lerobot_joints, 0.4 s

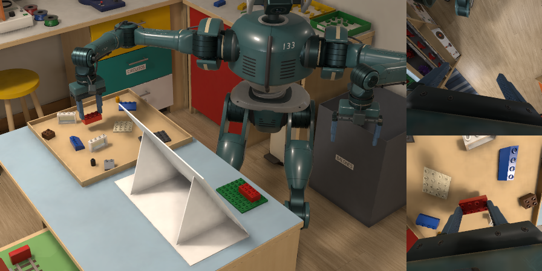R joints 103 104 -94 98 -92 99 -53, 287 -586 67, 0 0 -100, 73 -69 0, 57. L joints 109 65 -94 115 -77 98 -129, 393 282 132, 0 0 -100, 0 100 0, 110. Torso joints 269. Base. Camera 1854 100 1079, -82 -15 -55, -18 98 0
{"right_j1.pos": 102.6, "right_j2.pos": 104.4, "right_j3.pos": -93.9, "right_j4.pos": 98.3, "right_j5.pos": -91.8, "right_j6.pos": 98.6, "right_j7.pos": -52.8, "right_grip.pos": 51, "left_j1.pos": 109.2, "left_j2.pos": 64.8, "left_j3.pos": -94.4, "left_j4.pos": 115.3, "left_j5.pos": -77.0, "left_j6.pos": 98.2, "left_j7.pos": -128.7, "left_grip.pos": 100, "t1.pos": 269.3, "forward.pos": 0.0, "left.pos": 0.0, "turn_left.pos": 0.0}

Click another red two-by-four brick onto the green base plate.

{"right_j1.pos": 106.8, "right_j2.pos": 99.8, "right_j3.pos": -90.8, "right_j4.pos": 107.3, "right_j5.pos": -87.6, "right_j6.pos": 105.6, "right_j7.pos": -28.0, "right_grip.pos": 42, "left_j1.pos": 109.1, "left_j2.pos": 64.8, "left_j3.pos": -94.5, "left_j4.pos": 115.4, "left_j5.pos": -77.1, "left_j6.pos": 98.0, "left_j7.pos": -128.7, "left_grip.pos": 100, "t1.pos": 270.7, "forward.pos": -0.2, "left.pos": -0.1, "turn_left.pos": 0.0}
